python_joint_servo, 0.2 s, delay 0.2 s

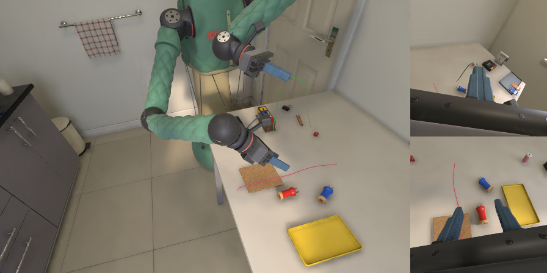R joints 54 26 -34 83 -101 75 -60, 966 -109 150, 28 72 -63, 94 -8 32, 56. L joints 122 7 -119 100 -129 101 -47, 854 -57 365, 82 52 -23, 56 -80 21, 0. Torso joints 599. Camera 1303 -390 647, -72 14 -68, 28 96 -10
right.servo_j([0.948, 0.456, -0.597, 1.450, -1.771, 1.317, -1.041])
right.gripper.move(0.056)
left.servo_j([2.136, 0.121, -2.078, 1.744, -2.247, 1.766, -0.819])
left.gripper.move(0.000)
torso.move(0.599)

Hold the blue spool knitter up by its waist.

right.servo_j([1.088, 0.324, -0.749, 1.222, -1.867, 1.396, -1.223])
right.gripper.move(0.040)
left.servo_j([2.241, 0.094, -2.161, 1.839, -2.425, 1.728, -0.884])
torso.move(0.600)
